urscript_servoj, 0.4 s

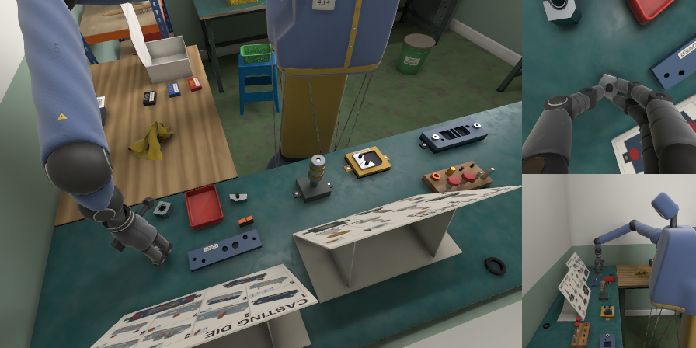R joints 107 55 -127 88 -67 10 55, 789 -548 43, 0 0 -100, 40 92 0, 14, tips 0 -19 177, 15 18 178, -15 17 178. Torso joints 694. Base. Camera 1044 -218 721, -60 -5 -80, -1 100 -5
servoj([1.8714, 0.9604, -2.2232, 1.5330, -1.1739, 0.1822, 0.9671])
rq_move(231)
set_thumb([0.000, -0.019, 0.177])
set_index([0.015, 0.018, 0.178])
set_middle([-0.015, 0.017, 0.178])
set_torso([0.694])
set_base([0.000, 0.000, 0.0000])

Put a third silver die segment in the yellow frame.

rq_move(253)
set_thumb([0.000, -0.012, 0.177])
set_index([0.015, 0.012, 0.178])
set_middle([-0.015, 0.011, 0.178])
set_base([0.000, 0.000, 0.0002])
